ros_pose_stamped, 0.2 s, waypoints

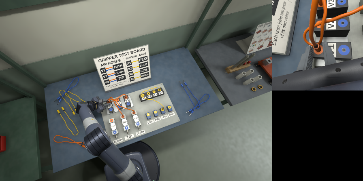R 572 15 84, 18 -68 -71, -96 -27 1, 25. Base. Camera 210 -50 1086, 35 -16 -92, -34 -94 3
pose: {position: {x: 0.5716, y: 0.0153, z: 0.0836}, orientation: {x: 0.738, y: -0.556, z: 0.301, w: 0.236}}
gripper: {position: 0.0246}
base: {forward: 0.0000, left: 0.0000, turn_left: 0.000}

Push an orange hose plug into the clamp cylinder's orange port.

pose: {position: {x: 0.5718, y: 0.0159, z: 0.0845}, orientation: {x: 0.739, y: -0.557, z: 0.299, w: 0.235}}
gripper: {position: 0.0258}
base: {forward: 0.0000, left: 0.0003, turn_left: 0.000}
